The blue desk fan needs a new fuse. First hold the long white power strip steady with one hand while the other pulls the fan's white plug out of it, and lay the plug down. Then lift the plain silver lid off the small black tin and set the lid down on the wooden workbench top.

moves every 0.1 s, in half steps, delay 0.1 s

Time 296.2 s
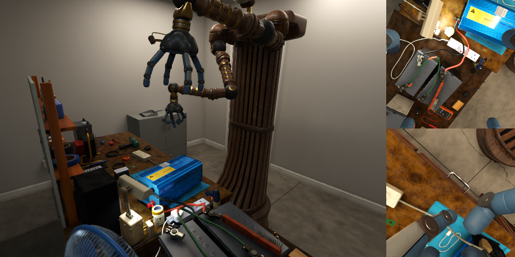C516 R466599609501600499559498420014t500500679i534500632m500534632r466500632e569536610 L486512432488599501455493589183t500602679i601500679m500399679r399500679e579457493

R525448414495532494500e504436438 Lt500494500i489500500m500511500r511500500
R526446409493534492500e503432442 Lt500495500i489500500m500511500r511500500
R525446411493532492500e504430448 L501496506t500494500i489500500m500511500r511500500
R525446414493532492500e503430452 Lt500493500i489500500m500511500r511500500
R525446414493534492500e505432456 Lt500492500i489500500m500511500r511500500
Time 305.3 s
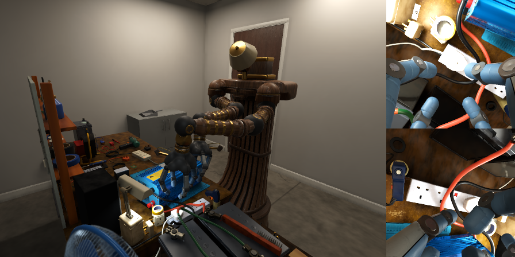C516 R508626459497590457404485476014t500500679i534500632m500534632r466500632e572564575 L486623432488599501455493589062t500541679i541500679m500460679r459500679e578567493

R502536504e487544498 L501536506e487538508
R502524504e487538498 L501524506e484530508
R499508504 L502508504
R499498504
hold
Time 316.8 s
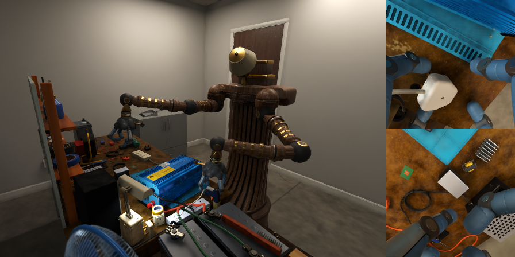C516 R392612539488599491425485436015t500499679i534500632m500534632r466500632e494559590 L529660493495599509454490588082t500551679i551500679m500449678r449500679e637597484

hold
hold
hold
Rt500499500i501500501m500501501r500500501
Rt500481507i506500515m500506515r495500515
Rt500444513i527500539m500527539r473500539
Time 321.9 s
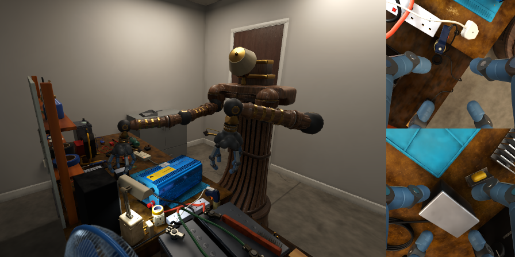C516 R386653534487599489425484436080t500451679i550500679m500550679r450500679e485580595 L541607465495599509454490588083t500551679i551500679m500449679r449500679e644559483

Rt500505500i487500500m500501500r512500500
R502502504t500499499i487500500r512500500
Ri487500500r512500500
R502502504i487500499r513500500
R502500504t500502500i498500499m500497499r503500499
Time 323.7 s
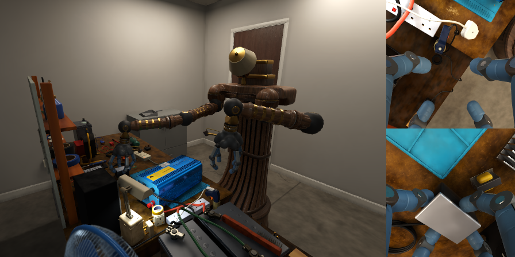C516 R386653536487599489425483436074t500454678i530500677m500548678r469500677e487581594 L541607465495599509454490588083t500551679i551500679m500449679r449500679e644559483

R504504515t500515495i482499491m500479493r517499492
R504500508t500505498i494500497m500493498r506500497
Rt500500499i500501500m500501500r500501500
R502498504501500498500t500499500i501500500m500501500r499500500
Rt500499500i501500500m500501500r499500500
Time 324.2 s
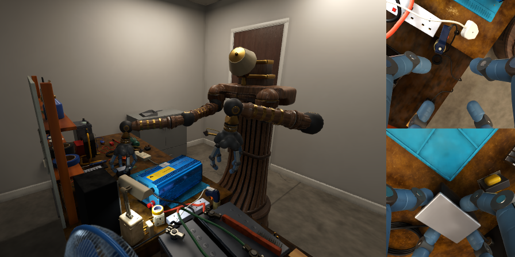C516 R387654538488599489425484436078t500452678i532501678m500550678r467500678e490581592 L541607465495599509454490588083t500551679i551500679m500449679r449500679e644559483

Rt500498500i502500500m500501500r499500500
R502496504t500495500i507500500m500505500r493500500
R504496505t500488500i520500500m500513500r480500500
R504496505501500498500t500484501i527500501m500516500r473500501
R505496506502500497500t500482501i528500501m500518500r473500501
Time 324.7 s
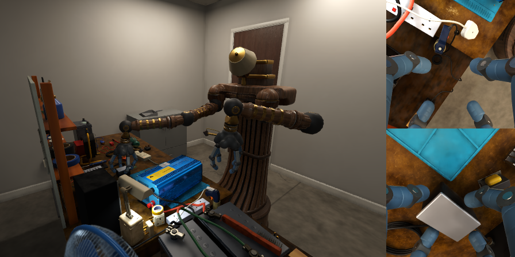C516 R387654538488599490425485436096t500443678i544500678m500558679r455500678e490580592 L541607465495599509454490588083t500551679i551500679m500449679r449500679e644559483

R506496509504500495500t500482500i524500500m500517500r477500500
R508492509506500492500t500490500i515500500m500511500r486500500
R513488512507500490500t500505500i495500500m500495500r505500500
R515490514508500489500t500512500i488500500m500488500r512500500
R512492514507500490500t500512500m500488500r512500500
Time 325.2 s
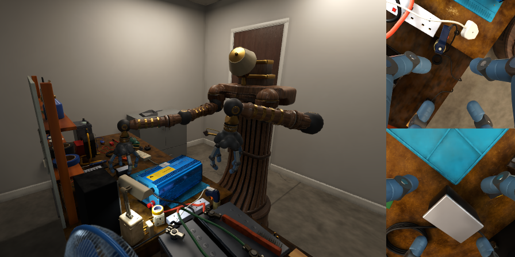C516 R390652540495600496424493436124t500429679i567500679m500572679r433500679e485579595 L541607465495599509454490588083t500551679i551500679m500449679r449500679e644559483

R508494513505500494500t500512500i488500500m500488500r512500500
R507496508t500512500i488500500m500498500r512500500
Rt500512500i488500500m500502500r512500500
Rt500505500i495500500r505500500
Rt500505500i495500500r505500500
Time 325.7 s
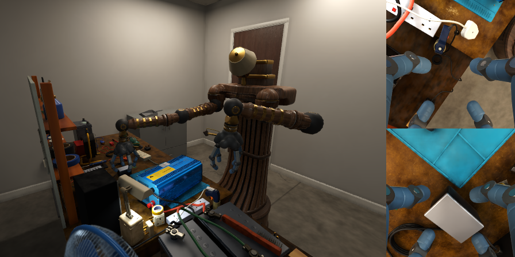C516 R391652541499600499424498436096t500448679i549500679m500564679r452500679e480578599 L541607465495599509454490588083t500551679i551500679m500449679r449500679e644559483

Rt500505500i495500500r505500500
Rt500505500
Rt500505500i495500500r505500500
Rt500505500i495500500r505500500
Rt500505500i495500500r505500500
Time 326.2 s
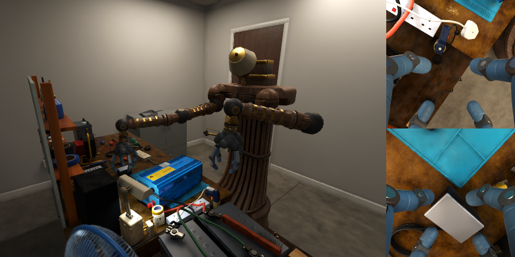C516 R391652541499600499424498436089t500456679i541500679m500565679r459500679e480578599 L541607465495599509454490588083t500551679i551500679m500449679r449500679e644559483

Rt500505500i495500500r505500500
Rt500505500i495500500r505500500
Rt500505500i495500500r505500500
Rt500505500i495500500r505500500
Rt500505500i495500500r505500500
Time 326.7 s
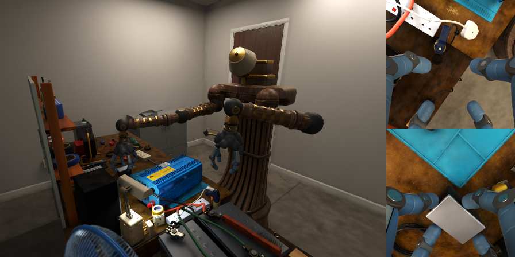C516 R391652541499600499424498436082t500463679i535500679m500565679r465500679e480578599 L541607465495599509454490588083t500551679i551500679m500449679r449500679e644559483

Rt500505500i495500500r502500500
Rt500505498i492499497m500491499r508499497
Rt500510495i484499492m500482497r516499492
Rt500514492i478499488m500475495r523499488
Rm500477495
Rm500478495
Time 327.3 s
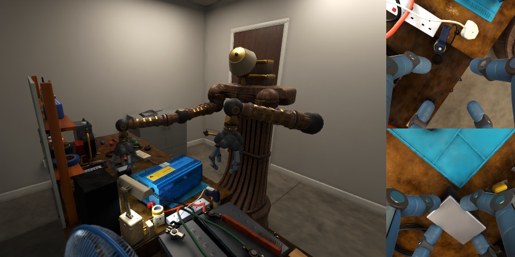C516 R391652541499600499424498436076t500467678i532500678m500562679r468500678e480578599 L541607465495599509454490588083t500551679i551500679m500449679r449500679e644559483

hold
hold
R504494505
R504488505
R505478506
R507470508
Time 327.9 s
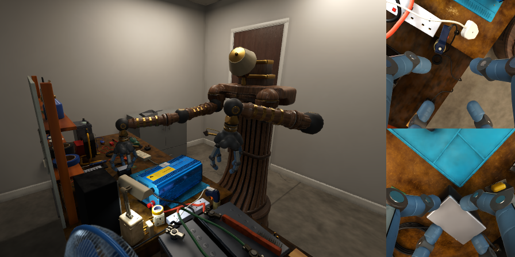C516 R391650541499600499424498436076t500467678i532500678m500562678r468500678e480577599 L541607465495599509454490588083t500551679i551500679m500449679r449500679e644559483

R507460508
R507454508
R505470506
R504490505
hold
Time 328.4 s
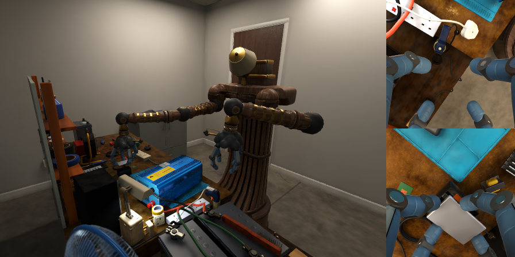C516 R392641542499600499424498435076t500467678i532500678m500562678r468500678e483573597 L541607465494599509454490588083t500551679i551500679m500449679r449500679e644559483

hold
R516500519
R529500534e558506459
R542500541
R547500550
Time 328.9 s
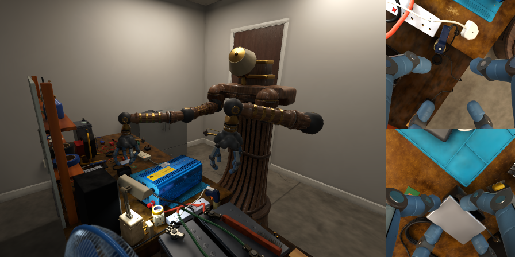C516 R395642546499600498424498436076t500467678i532500678m500562678r468500678e490574591 L541607465495599509454490588083t500551679i551500679m500449679r449500679e644559483

R552504557
R558504566e571516466
R566504575e574514468
R573504582504500498500t500513494i480498490r521499490e578518473
R576506585e574518478
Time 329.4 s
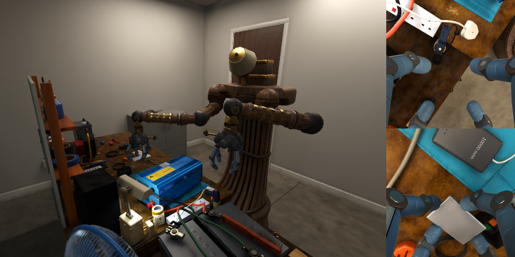C516 R411643564498600498424497436076t500467678i532500678m500562678r468500678e513577580 L541607465495599509454489588083t500551679i551500679m500449679r449500679e644559483

R576506585e566514482
R576506585e562520487
R575506584e560522490
R575506584e556516492
R572520581e548524496
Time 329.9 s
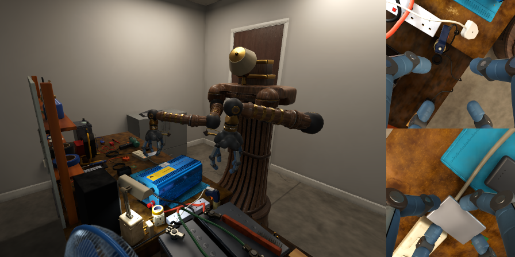C516 R432645586498600498424498435076t500466678i532500678m500562678r468500678e534581575 L541607465495599509454489588083t500551679i551500679m500449679r449500679e644559483

R566536575e544528498
R550552557
R526558529502500497500
R507552510
R500540503
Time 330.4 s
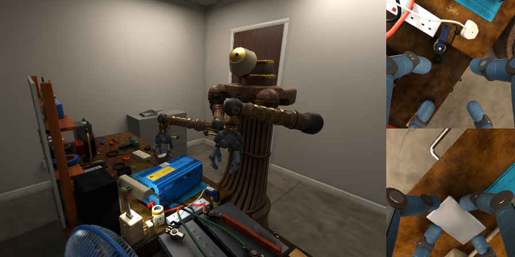C516 R444657600500600499424499435076t500466678i532500678m500562678r468500678e545589574 L541607465494599509454489588083t500551679i551500679m500449679r449500679e644559483

R500524503m499479495r521498489
hold
hold
hold
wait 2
R500500500
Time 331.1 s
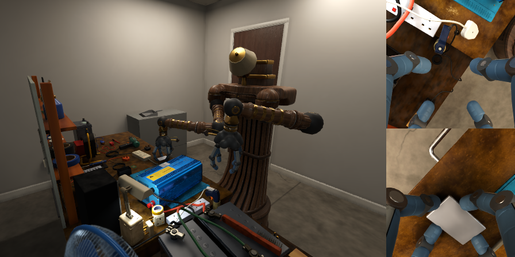C516 R444661600500600500424500435076t500466678i532500678m500562678r468499678e545592575 L541607465495599509454490588083t500551679i551500679m500449679r449500679e644559483

R498500499
hold
R499500502
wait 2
R500500503500498500500t500507497i489499495m500490498r511499495
Rt500499500i499500500m500499500r501500500
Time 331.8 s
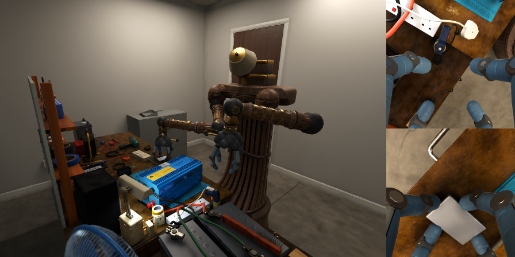C516 R444661600500600500424500435076t500466678i532500678m500562678r468499678e545592575 L541607465495599509454490588083t500551679i551500679m500449679r449500679e644559483

Ri501500500m500501500r499500500
Rt500499500i502500500m500501500r499500500
R500500503t500499500i502500500m500502500r498500500
R500498503t500497500i503500500m500502500r498500500
R500496503t500486500i514500500m500509500r486500500
R500492503t500481500i522500500m500513500r478501500
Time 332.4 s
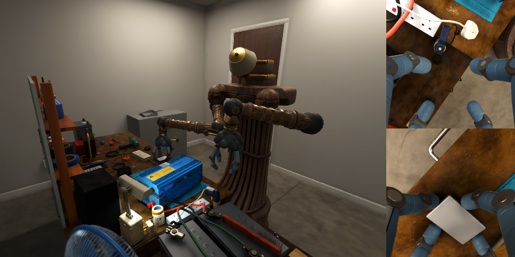C516 R444661600500600500424500435082t500463678i535500679m500564678r465499678e545592575 L541607465495599509454490588083t500551679i551500679m500449679r449500679e644559483

R500480503t500480500i523500500m500517500r476501500
R500466503t500483500i521500500m500518500r479501500e497480498
R500442503t500486500i516500500m500515500r484500500e496464495
R499418502m500508500e495454494
R499404502m500501500e495448494
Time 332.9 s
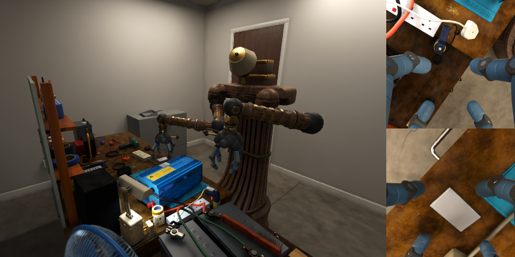C516 R444650600500600500424500435136t500433679i566500679m500589679r434500679e544585574 L541607465495599509454490588083t500551679i551500679m500449679r449500679e644559483

R500402503m500497500
R500410503m500496500
R500420503m500495500e493454500 Le494504498
R499440502m500495500e497442500
R499460502m500495500e499440502
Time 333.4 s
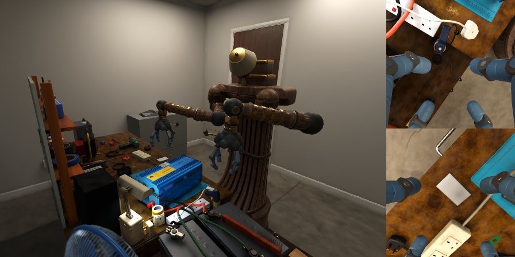C516 R444628600500600500424500435136t500431679i569500679m500586679r431500679e543573573 L541607465495599509454489588083t500551679i551500679m500449679r449500679e644559483

R500480503m500496500e502466501 Le493498500
Rm500496500e500494500
Rm500495500
Rm500495500
Rm500495500
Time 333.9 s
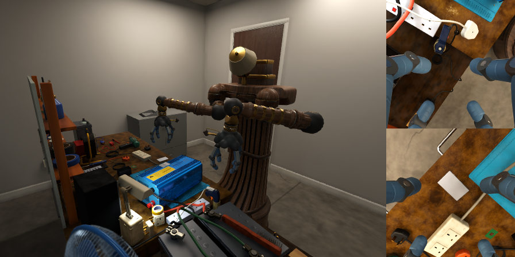C516 R444622600500600500424500435129t500431679i569500679m500579678r431500679e544565573 L541607465495599509454490588083t500551679i551500679m500449679r449500679e644558483

Rm500495500
Rm500495500
Rm500495500
Rm500496500
hold
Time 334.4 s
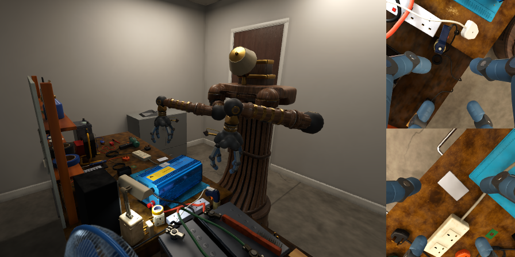C516 R444623600500600500424500435121t500431679i569500679m500571678r431500679e544565573 L541607465495599509454490588083t500551679i551500679m500449679r449500679e644558483

hold
hold
hold
hold
hold
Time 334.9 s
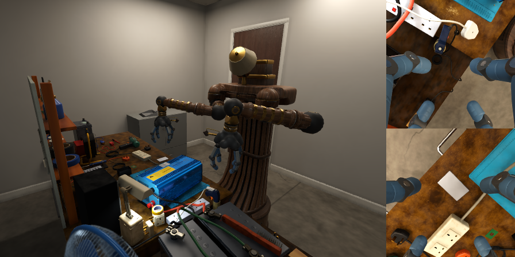C516 R444623600500600500424500435120t500431679i569500679m500570678r431500679e544565573 L541607465495599509454490588083t500551679i551500679m500449679r449500679e644558483

hold
hold
hold
hold
hold
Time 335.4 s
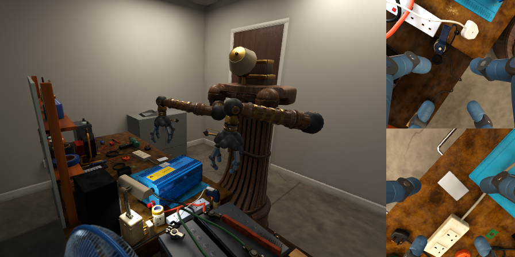C516 R444623600500600500424500435120t500431679i569500679m500570678r431500679e544565573 L541607465495599509454490588083t500551679i551500679m500449679r449500679e644558483

done
